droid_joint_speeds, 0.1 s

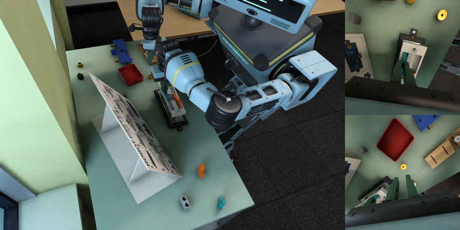R joints 120 51 -77 119 -86 101 -79, 448 -220 135, 0 0 -100, -53 -85 0, 19. L joints 124 4 -88 92 92 -92 -9, 451 -60 99, 0 0 -100, -99 13 0, 7. Torso joints 333. Base. Camera 801 544 874, -33 -48 -81, -89 46 9

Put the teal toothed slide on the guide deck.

[0.00, 0.00, 0.00, 0.00, 0.00, 0.00, 0.00, 0.83, -0.01, 0.01, -0.01, 0.00, -0.01, 0.01, -0.01, 1.00, 0.000, 0.000, 0.000, 0.00]
